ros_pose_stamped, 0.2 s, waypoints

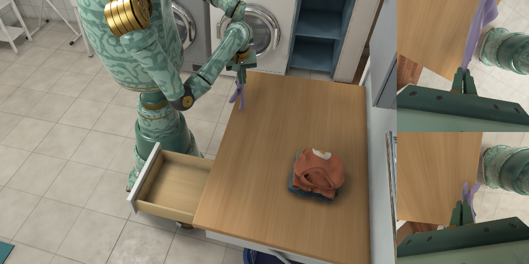R 375 -74 974, 10 6 -99, -99 0 -10, 3. L 375 72 975, 10 -6 -99, -99 -1 -10, 4. Base. Camera 283 -1099 1790, -6 68 -73, 100 3 -6
right_pose: {position: {x: 0.3747, y: -0.0735, z: 0.9744}, orientation: {x: -0.707, y: 0.705, z: -0.017, w: 0.056}}
right_gripper: {position: 0.0028}
left_pose: {position: {x: 0.3751, y: 0.0724, z: 0.9754}, orientation: {x: -0.708, y: 0.703, z: -0.059, w: 0.014}}
left_gripper: {position: 0.0045}
base: {forward: 0.0000, left: 0.0000, turn_left: 0.000}

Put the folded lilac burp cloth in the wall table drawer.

right_pose: {position: {x: 0.3747, y: -0.0731, z: 0.9745}, orientation: {x: -0.707, y: 0.705, z: -0.018, w: 0.056}}
right_gripper: {position: 0.0000}
left_pose: {position: {x: 0.3752, y: 0.0729, z: 0.9756}, orientation: {x: -0.708, y: 0.704, z: -0.059, w: 0.014}}
left_gripper: {position: 0.0000}
base: {forward: -0.0524, left: 0.0170, turn_left: -0.086}
